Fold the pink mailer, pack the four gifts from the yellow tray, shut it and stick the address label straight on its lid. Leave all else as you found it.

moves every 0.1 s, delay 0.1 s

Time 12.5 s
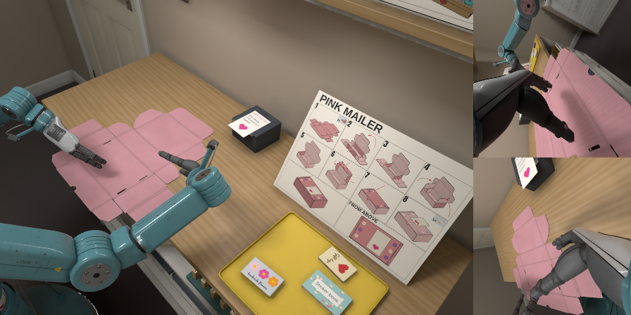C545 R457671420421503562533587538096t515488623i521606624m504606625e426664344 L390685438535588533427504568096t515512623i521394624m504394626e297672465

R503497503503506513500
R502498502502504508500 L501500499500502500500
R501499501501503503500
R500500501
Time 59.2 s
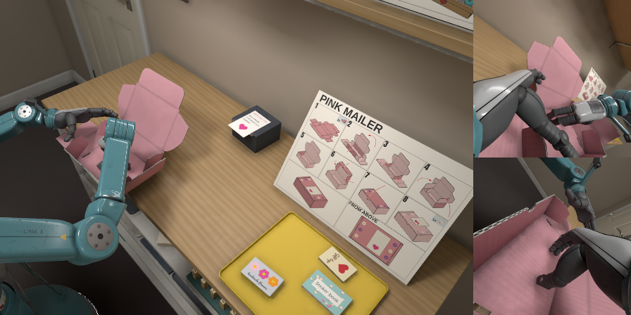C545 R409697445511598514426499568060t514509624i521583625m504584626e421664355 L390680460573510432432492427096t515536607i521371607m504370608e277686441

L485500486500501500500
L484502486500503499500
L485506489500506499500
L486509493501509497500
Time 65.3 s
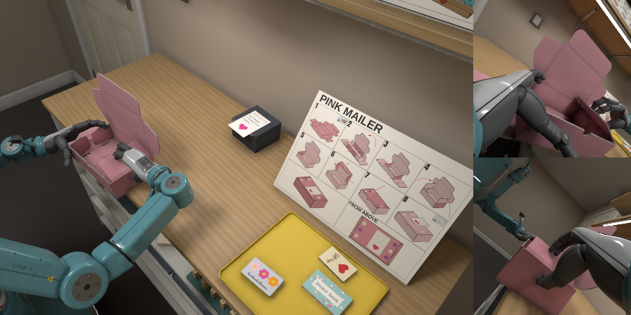C545 R421682425447569550450427547059t515508624i521581625m504583625e418673338 L388685449589509456455515412096t516537606i521370607m504369607e270689418

R497506504489500488500m500495500
R497508504486500485500m500495500
R498507503486500486500t501508500i500496500m500499500
R499505502489500488500
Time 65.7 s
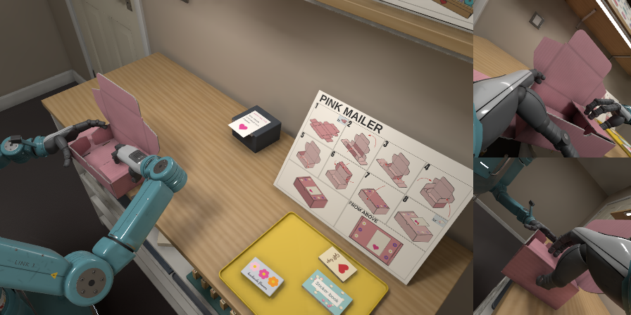C545 R420685426463586535437449559055t515508624i521577625m504579625e421670338 L388685450589509456455515412096t516537606i521370607m504369608e270689418

R499505502490500489500
R499505502490500490500t500506500i500495500m500497500 Lt500499500
R499503501494500494500t500506500i500495500 Lm493501500
R500501501i500495500m500496500
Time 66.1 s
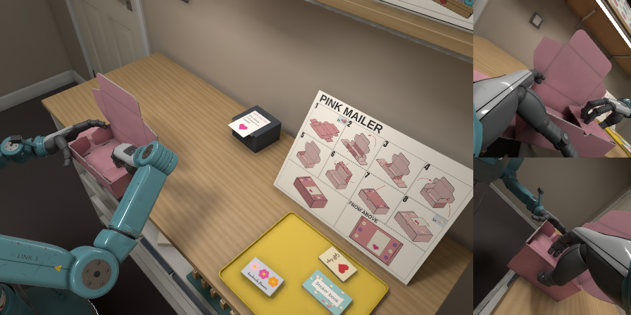C545 R420687426476595522431468565047t515515624i521574625m504578625e424667339 L388685450589509456455515412096t516537606i521370607m504369608e270689418

Rt500506499i500495499m500497499 Lt499500500
Rt500506499i500494499m500497500
Rt500507499
hold
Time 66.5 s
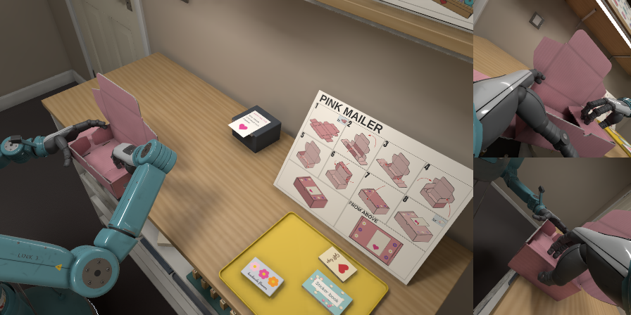C545 R420687426477595521431469565043t515516624i522572625m504575625e425666339 L388685449589509456455515412096t515536606i521370607m504370608e270689418

Lm493501501
R500501501499500499500
R500503501495500495500
R500505501491500491500
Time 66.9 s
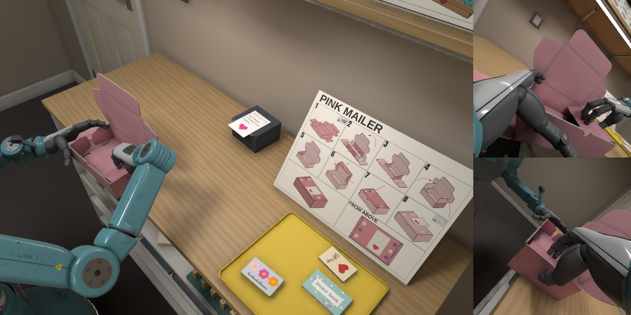C545 R420687426478595520430470565042t515516624i522572625m504574625e425666339 L388685449589509456455515412096t515536606i521370607m504369608e270689418

R500506501489500489500t501507499i499495499m500497499
R500506501489500488500
R500506501491500490500i500495500m500498500
R501505500493500493500t500504500i500496500 Lm493501500
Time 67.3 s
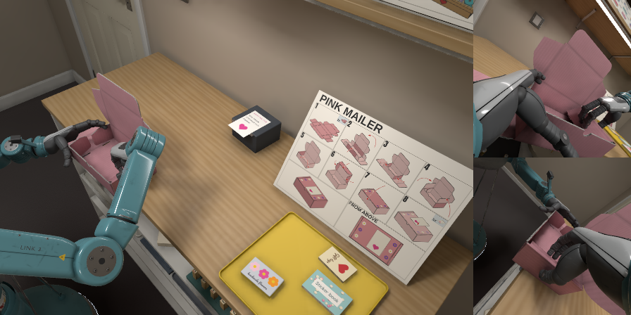C545 R420689425494600506427492568035t515520624i521569625m504571624e427663343 L388685449589509456455515412096t515536606i521370607m504370609e270689418

R501505500494500494500m500499500
R502505500495500494500t500504500i500497500m500498500
R502505499495500494500i500497500
R502505499495500495500t500503500i500496500m500498500
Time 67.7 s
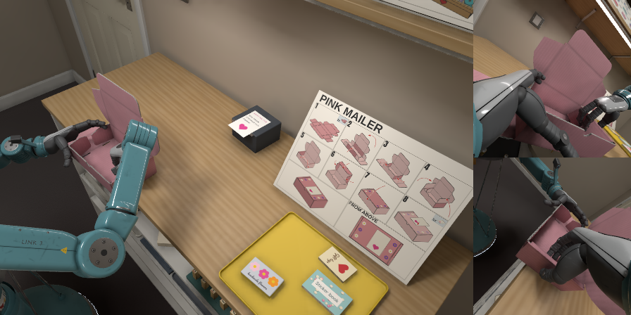C545 R421691425503600497427504568030t515524624i521566625m504570625e428661345 L388685449589509456455515412096t515536606i521370607m504370608e270689418

R502503499499500500500t500504500m500498500 Lm493501499
R503502498504500505500m500497500
R504502497507500507500t500504499i500497499
R504501497507500507500t500504499i500495499m500497500
